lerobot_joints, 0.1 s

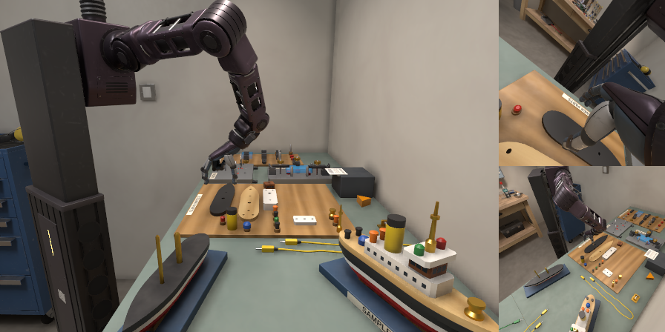R joints 31 97 -80 111 -62 61 51, 166 -364 102, -4 -1 -100, -54 84 1, 68, tips 13 -1 104, 20 79 106, 5 80 106, -8 34 56, -18 33 50. Torso joints 805. Base. Camera -421 -917 357, 77 59 -26, 60 -80 -1
{"j1.pos": 30.8, "j2.pos": 97.3, "j3.pos": -80.5, "j4.pos": 111.4, "j5.pos": -62.0, "j6.pos": 60.6, "j7.pos": 51.4, "grip.pos": 84, "thumb_x.pos": 12.8, "thumb_y.pos": -0.9, "thumb_z.pos": 104.3, "index_x.pos": 20.1, "index_y.pos": 79.3, "index_z.pos": 105.5, "middle_x.pos": 4.8, "middle_y.pos": 79.8, "middle_z.pos": 105.6, "ring_x.pos": -8.4, "ring_y.pos": 33.7, "ring_z.pos": 55.5, "little_x.pos": -17.8, "little_y.pos": 32.7, "little_z.pos": 50.3, "t1.pos": 804.9, "forward.pos": 0.0, "left.pos": 0.0, "turn_left.pos": 0.0}

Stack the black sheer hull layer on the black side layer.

{"j1.pos": 30.7, "j2.pos": 97.5, "j3.pos": -80.6, "j4.pos": 111.3, "j5.pos": -61.9, "j6.pos": 60.5, "j7.pos": 50.9, "grip.pos": 84, "thumb_x.pos": 12.7, "thumb_y.pos": -0.9, "thumb_z.pos": 104.3, "index_x.pos": 20.1, "index_y.pos": 79.1, "index_z.pos": 105.6, "middle_x.pos": 4.7, "middle_y.pos": 79.6, "middle_z.pos": 105.6, "ring_x.pos": -8.4, "ring_y.pos": 33.0, "ring_z.pos": 54.8, "little_x.pos": -18.0, "little_y.pos": 33.1, "little_z.pos": 49.8, "t1.pos": 804.9, "forward.pos": 42.8, "left.pos": 33.1, "turn_left.pos": -0.1}
